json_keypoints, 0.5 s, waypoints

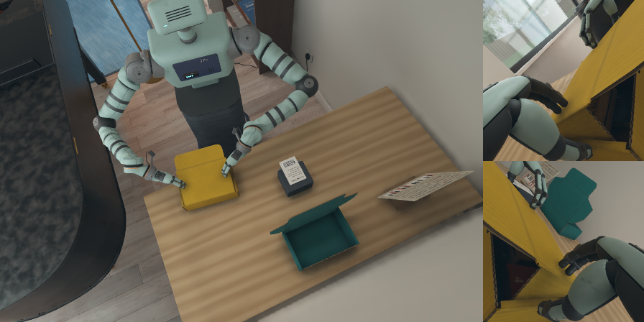R 512 -205 103, 12 35 -93, 61 71 35, 49, tips 13 11 105, 18 73 106, 3 71 105. L 504 23 102, 14 -35 -93, -66 67 -35, 54, tips 14 -6 105, 17 -73 105, 3 -72 105. Base. Camera 987 101 1250, -40 -1 -92, 21 97 -11
{"right": {"points": [496.7, -246.4, 214.4, 490.5, -229.0, 90.9, 532.7, -180.3, 114.8], "thumb": [12.8, 10.6, 104.6], "index": [17.8, 72.5, 105.6], "middle": [3.5, 71.3, 105.2]}, "left": {"points": [487.3, 64.3, 213.8, 479.8, 47.5, 89.6, 528.5, -1.8, 115.4], "thumb": [13.8, -6.1, 104.6], "index": [17.3, -72.8, 105.1], "middle": [3.4, -72.4, 105.0]}, "base": [0.0, 0.0, 0.000]}

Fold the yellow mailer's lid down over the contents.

{"right": {"points": [486.7, -242.6, 192.9, 488.2, -237.7, 67.9, 520.6, -178.6, 90.8], "thumb": [12.9, 7.9, 104.8], "index": [17.7, 70.5, 105.1], "middle": [3.6, 71.0, 105.1]}, "left": {"points": [478.8, 59.1, 193.0, 482.6, 49.8, 69.7, 513.6, 1.3, 89.2], "thumb": [13.2, -12.0, 104.2], "index": [17.8, -68.7, 105.2], "middle": [3.4, -70.5, 105.1]}, "base": [0.0, 0.1, 0.000]}
